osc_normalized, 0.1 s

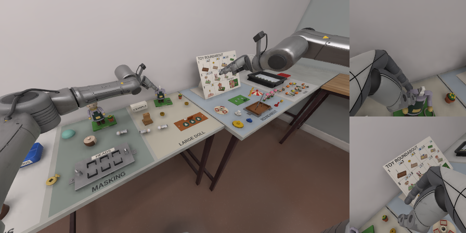R 689 -316 273, 47 67 -58, 82 -58 0, 12, tips 15 31 134, 16 71 135, 7 47 80, -11 44 71. L 872 17 119, 13 -71 -70, -97 -24 6, 0, tips 17 -39 134, 17 -61 136, 7 -47 72, -11 -45 63. Base. Camera 141 -13 464, 77 -10 -63, -13 -99 0

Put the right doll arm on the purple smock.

[0.000, 0.000, 0.000, 0.000, 0.000, 0.000, 0.76, 0.000, 0.000, 0.000, 0.000, 0.000, 0.000, 0.000, 0.000, 0.000, 0.000, 0.000, 0.000, 0.000, 0.000, 0.000, 0.000, 0.000, 0.000, 0.99, 0.000, 0.000, 0.000, 0.000, 0.000, 0.000, 0.000, 0.000, 0.000, 0.000, 0.000, 0.000, 0.000, 0.000, 0.000]
